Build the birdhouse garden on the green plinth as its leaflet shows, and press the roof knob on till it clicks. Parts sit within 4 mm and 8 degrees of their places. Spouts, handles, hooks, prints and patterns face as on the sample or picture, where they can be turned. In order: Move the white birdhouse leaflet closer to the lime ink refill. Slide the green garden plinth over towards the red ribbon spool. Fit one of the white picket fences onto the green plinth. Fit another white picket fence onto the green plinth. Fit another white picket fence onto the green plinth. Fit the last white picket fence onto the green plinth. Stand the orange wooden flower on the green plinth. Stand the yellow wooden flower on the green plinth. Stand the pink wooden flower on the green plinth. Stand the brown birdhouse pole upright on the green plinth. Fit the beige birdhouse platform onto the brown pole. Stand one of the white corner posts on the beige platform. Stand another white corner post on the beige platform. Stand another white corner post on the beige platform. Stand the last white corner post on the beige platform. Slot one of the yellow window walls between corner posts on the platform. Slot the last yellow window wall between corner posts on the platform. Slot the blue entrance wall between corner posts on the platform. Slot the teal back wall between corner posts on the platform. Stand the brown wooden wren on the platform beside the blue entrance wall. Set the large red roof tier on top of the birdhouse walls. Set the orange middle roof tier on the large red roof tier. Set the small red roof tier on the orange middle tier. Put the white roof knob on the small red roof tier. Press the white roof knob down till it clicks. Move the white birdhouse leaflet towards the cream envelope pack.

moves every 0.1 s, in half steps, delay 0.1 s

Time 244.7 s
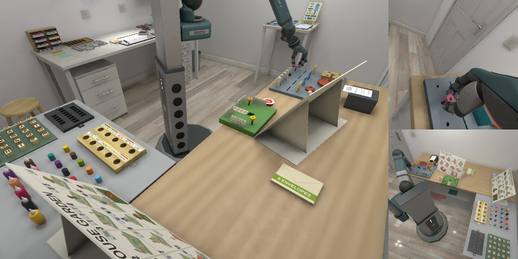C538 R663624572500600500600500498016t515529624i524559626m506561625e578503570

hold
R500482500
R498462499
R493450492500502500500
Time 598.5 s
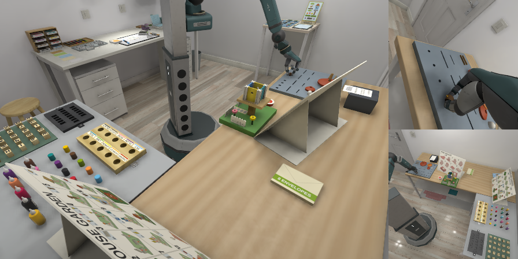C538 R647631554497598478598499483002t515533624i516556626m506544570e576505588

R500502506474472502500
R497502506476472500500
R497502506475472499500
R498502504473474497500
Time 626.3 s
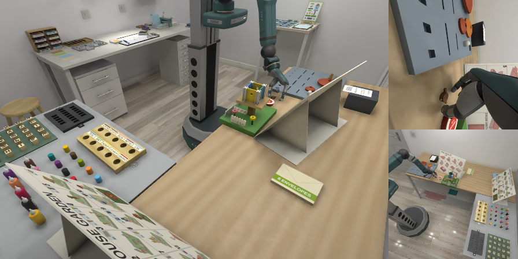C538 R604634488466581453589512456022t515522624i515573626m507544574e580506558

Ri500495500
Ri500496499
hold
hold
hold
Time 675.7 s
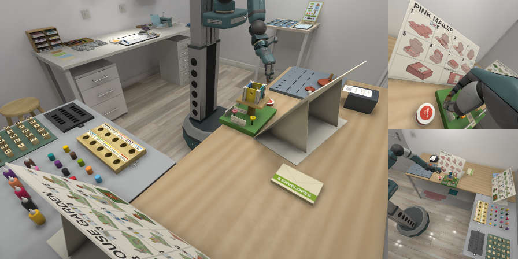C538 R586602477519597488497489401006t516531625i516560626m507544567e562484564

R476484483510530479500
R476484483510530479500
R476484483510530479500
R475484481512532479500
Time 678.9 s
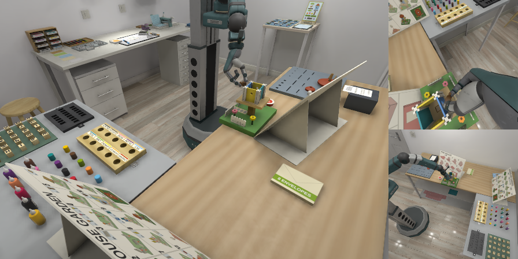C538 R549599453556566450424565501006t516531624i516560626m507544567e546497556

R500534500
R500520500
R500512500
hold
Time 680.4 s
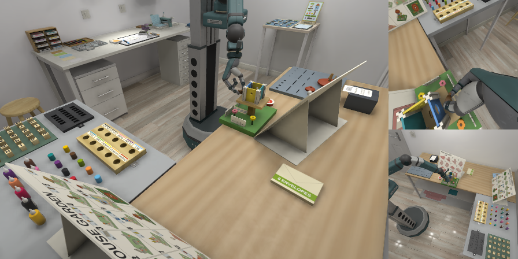C538 R549605454556565449424565500006t516531624i516560626m507544567e546500554

R500502500
R500502500
R500504500
R500502500500496502500
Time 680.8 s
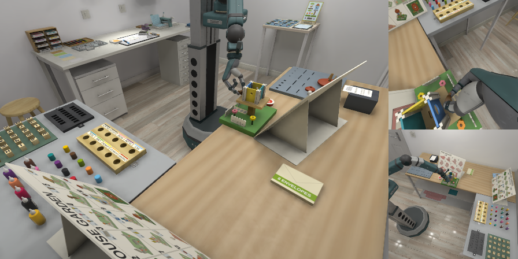C538 R549606454556565449424565500006t516531624i516560626m507544567e546501554

R500502498499492504500
R500500498499488506500
R500500498499486506500
hold
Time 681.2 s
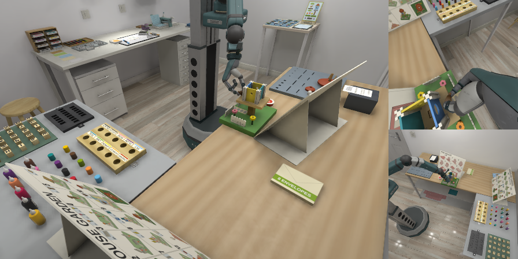C538 R549606454557567452422562494006t516531624i516560626m507544567e546501554

hold
hold
hold
hold
R502500498499490504500
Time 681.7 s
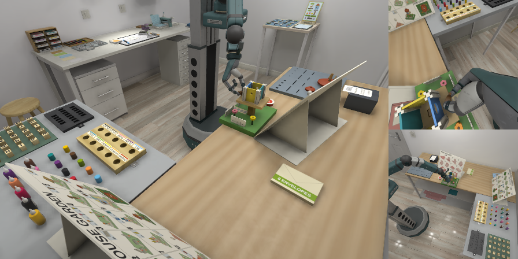C538 R549606454557568453421561492006t516531624i516560626m507544567e546501554

R503500497498480511500
R503500495497474513500
R501500496495474513500
R502500498495474513500
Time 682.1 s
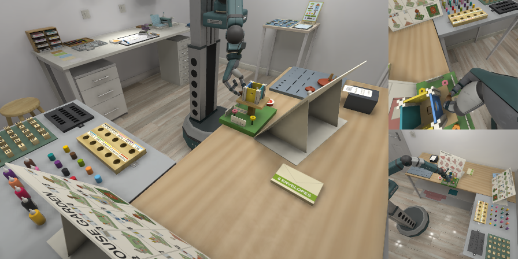C538 R550607453558571461419555480006t516531624i516560626m507544567e546502554

R503500497495474513500
R503502497495476513500
R504502499494480511500
R502500500495488507500
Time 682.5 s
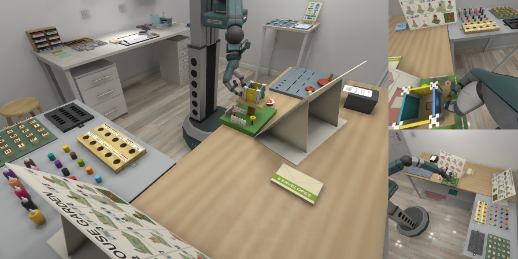C538 R550607453558575468420546463006t516531624i516560626m507544567e546502554

hold
hold
R500500500500500500500
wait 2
R502500500497492505500
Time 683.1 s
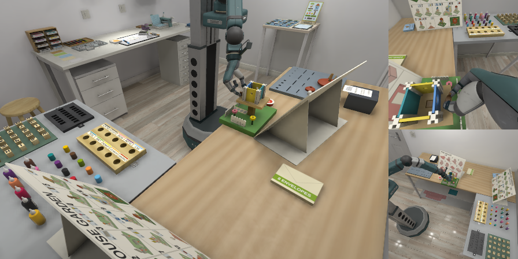C538 R550607453558576469420544459006t516531624i516560626m507544567e546502554

R504502499494484509500
R504502501492482512500
R502502502492484510500
R502502500495490507500
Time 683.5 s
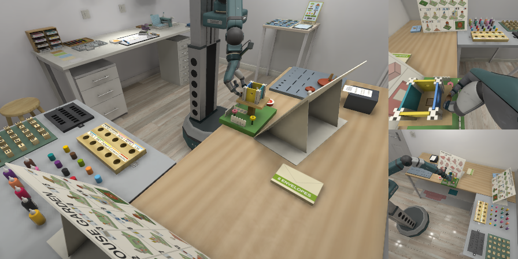C538 R551607453556578472422537449006t516531624i516560626m507544567e546502554

R502502500498494502500
hold
hold
R500502500500500500500
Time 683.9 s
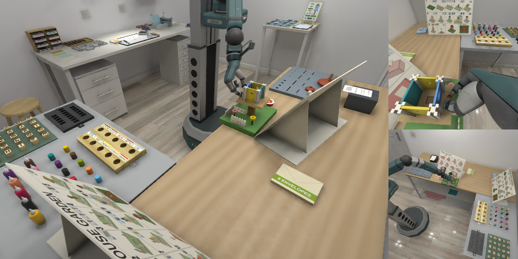C538 R551608453555579473423534446006t516531624i516560626m507544567e546502554

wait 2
R502500498508490507500
R501498496513478512500
R503498493516474515500
R501498494516472515500
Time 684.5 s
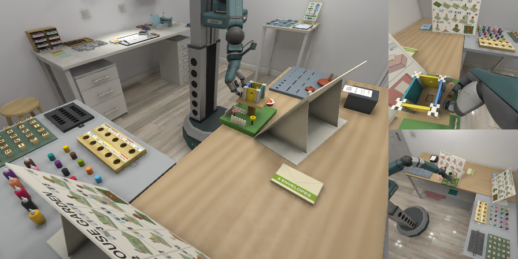C538 R551607453552584486428533439006t516531624i516560626m507544567e546504553

R501498494513472514500
R503498495511472514500
R503498495511472512500
R503498495508474510500
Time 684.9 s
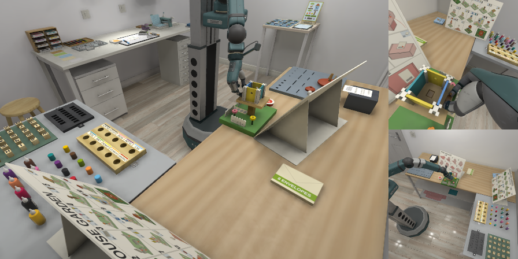C538 R551607452544590504439533428005t516531624i516559625m507544567e546509552

R502500498506484507500
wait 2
Rt500505499i500497499
Rt500502500i500499500
Rt500499500i500501500
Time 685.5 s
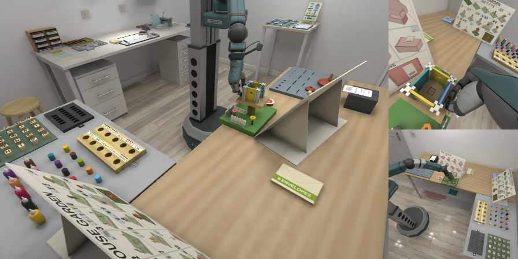C538 R551607452541591509443533425005t516532624i516559625m507544567e546511551

Rt500497500i500503500
Rt500495500i500505500
Rt500492500i500509500m500500502
Rt499492500i499508500m500501504
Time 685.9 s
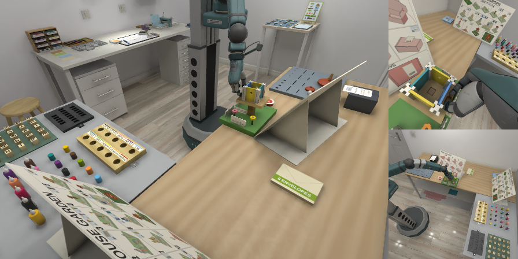C538 R551607452541591509443533425012t516527624i516564625m507544567e546512551

Rt499497500i499505500
Rt499501500m500501503
Rt500502500m500500502
Ri500501500
Rm500500502
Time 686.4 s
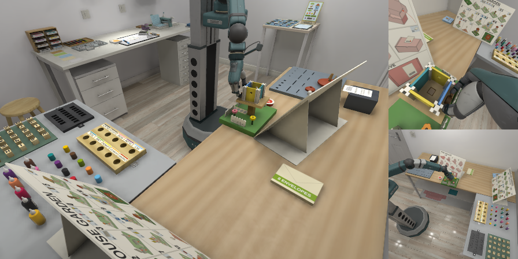C538 R551607452541591509443533425017t515525624i515568625m507545573e546511551

hold
Ri500501500
Rm500499501
hold
Ri499501501
Rm499500501
hold
R498502500t500495500i500507500
R491500506t500489500i500515499
R483498514498500500500i500517499
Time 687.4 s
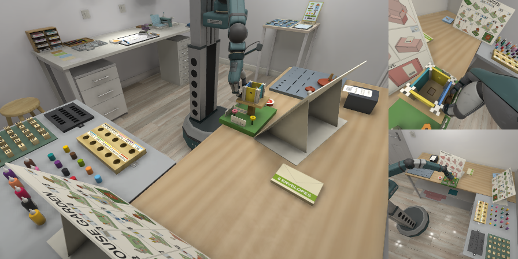C538 R551607452541591509443533425020t515522624i515570626m506544574e546511551

R481502516490502500500i500515499
R487508517480504500500i500509499
R496512517471508498500
R499516515467508497500i500499500
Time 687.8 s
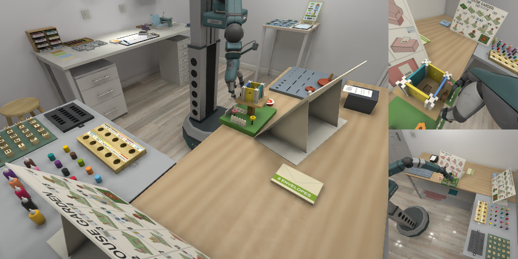C538 R548608455541591498441525423037t515514624i515587624m506544574e545503554

R501518512465508497500i500494501
R501518512466508495500i500493501
R503514512471506496500
R502510510475504497500
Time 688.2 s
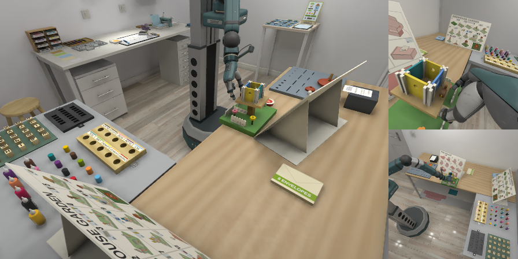C538 R548611457543587474437508423035t515513624i515582625m506544574e544500555

R501508506483504497500i500499500
R500504502491502498500
R500502500
R500500500498500500500
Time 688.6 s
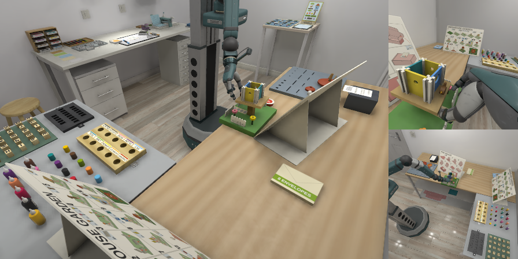C538 R548613458543583464436500423034t515514624i515581625m506544574e544501554

R500500500
hold
hold
R503500497500500498500
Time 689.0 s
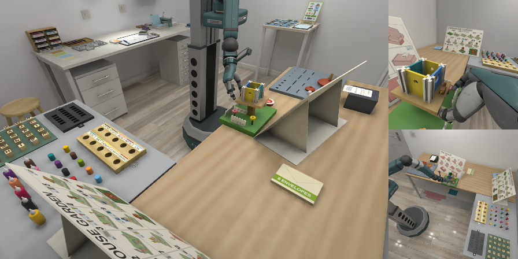C538 R548613458543583464436500423034t515514624i515581625m506544574e544501554

R507500494
R509500494500500498500
R509500494498500498500
hold
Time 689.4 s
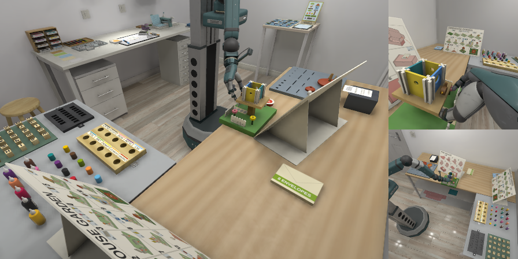C538 R549613457544582463436500424034t515513624i515581625m506544574e545502554

hold
R500500500
hold
hold
R488500511500502500500
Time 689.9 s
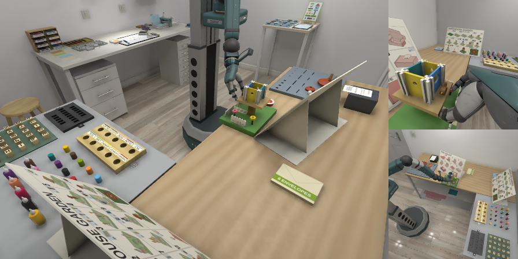C538 R550613456544581462436500423034t515513624i515581625m506544574e545502554

R477496525
R483486543500502502500
R493476555
R501478551
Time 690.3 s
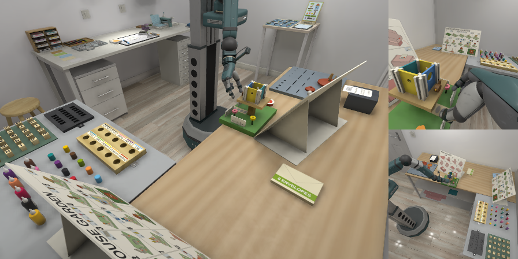C538 R547611463543582462435499424034t515513624i515581625m506544574e544495557

R502484538
R502492520
hold
hold
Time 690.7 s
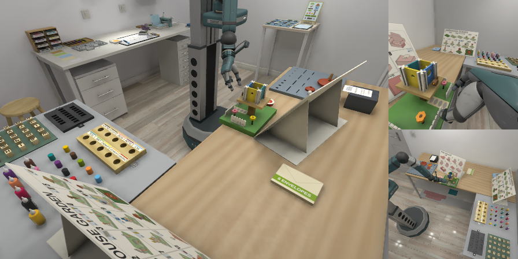C538 R547608470543582462435499424034t515513624i515581625m506544574e544491559

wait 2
Rt500499500i500501500
Rt500494501i501507501m500500511
Rt500485501i504513501m499514535
Rt500479499i506521499m499537547
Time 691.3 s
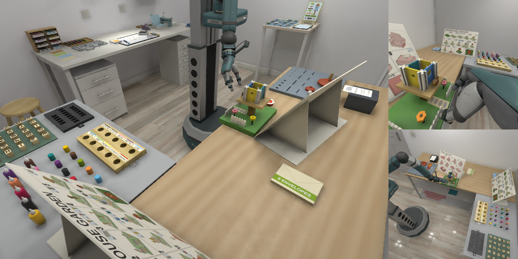C538 R547608470543582462435499424044t515507625i516587626m505544588e544491559

Rt500481498i506518498m501558538
Ri505512498m502545517
Rm502527502
Rm501512499
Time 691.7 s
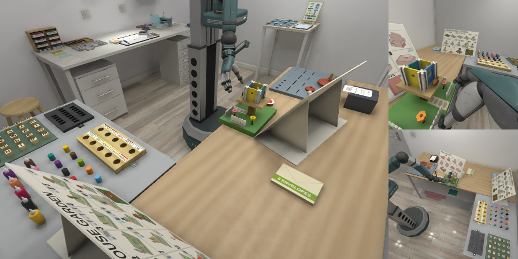C538 R547608470543582462435499424096t515489623i523606624m506599625e544491559

Rm500507500
hold
R509492502500498500500t500511501i500488501m500488500
R524482507500494502500m500488500
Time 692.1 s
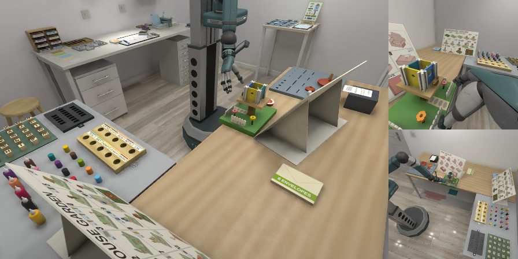C538 R547607470543582462435499424096t515490624i524603625m507603626e544491559

R542468514503488505500t500514501i500487501m500489500
R561454520504482507500t500512500i500489500m500488500
R577450526504478509500t500512500i500488500m500488500
R590452530503474512500t500512500i500490500m500488500
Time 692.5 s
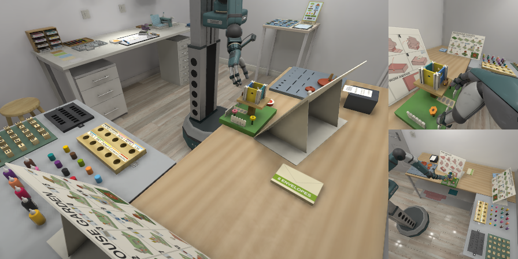C538 R559599474543585469444498417064t515507625i523586626m507587625e550483564

R601466534503470512500t500511500i500489500m500488500
R608482534505468513500t500510500i500488500m500488500
R608498536505468513500t500509500i500488500m500488500
R610506538503468514500t500509500i500494500m500494500
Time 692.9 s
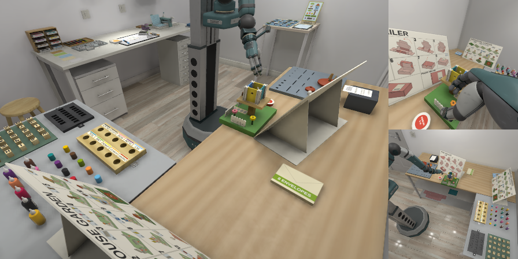C538 R580595482540590481465495407038t515519625i524572626m506572626e559477568

R610510538503466512500t500503500i500496500m500496500
R610512538501466512500t500504500
R610512538501466512500t500502499i500497499m500497499
R612510537501466514500t501506499i500496499m500496499
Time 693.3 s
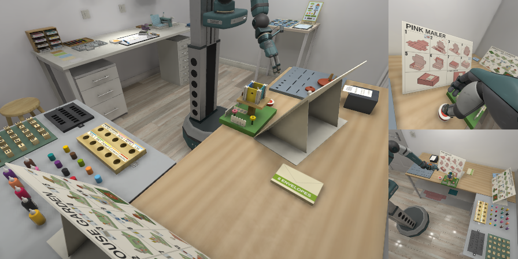C538 R602597490534593490489494401028t515525624i523568626m506568625e569478570

R612510537501466514500t500501500i501500500m500500499
R610512538501466512500i500501500m500501500
R610512538499466513500
R611512540499466513500i500501500
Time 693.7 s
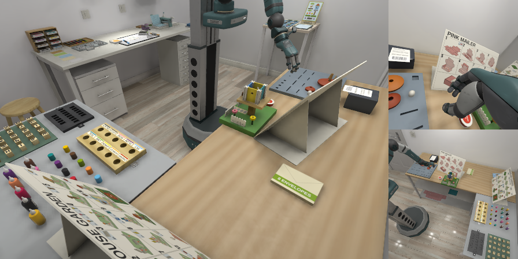C538 R625600498526596498515494401026t515526624i524567625m506567625e580480573

R611512540499466513500
R610514538497466513500
R610516536497466513500
R610518536496466511500
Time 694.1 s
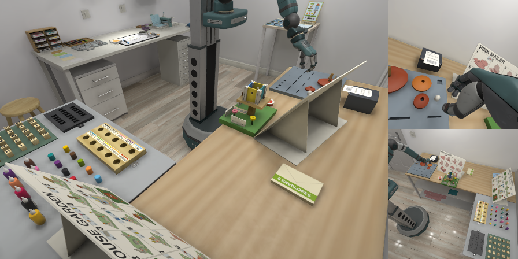C538 R647603505516599502540495409027t515526624i524568625m506567625e591485575

R610518536496468511500
R610518536496468511500
R610518536496468511500
R610520536496468511500
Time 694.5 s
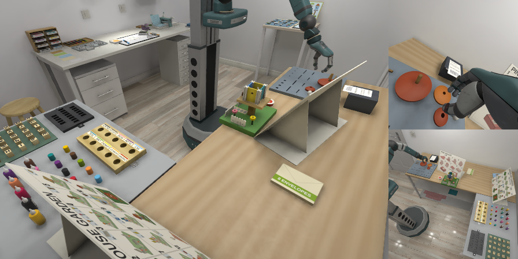C538 R669607513507600503562498421027t515526624i524568625m506567625e602494578

R602522536496472509500
R586526531495476507500
R562528523497482505500
R534526513498490502500
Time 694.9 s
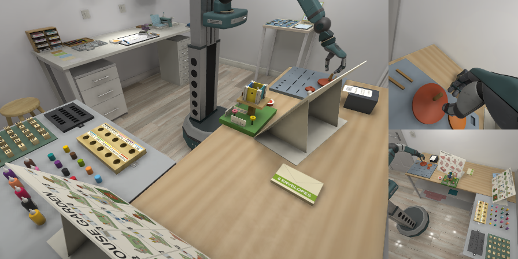C538 R687612519500600501575500434027t515526624i524568625m506567625e610505580

R514522507
R505514503
R504506501
hold
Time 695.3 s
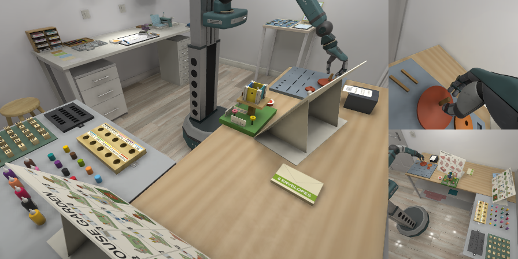C538 R689616519500600500576500435027t515526624i524568625m506567625e612509580

hold
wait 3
R498512498
R496522499
R498524498
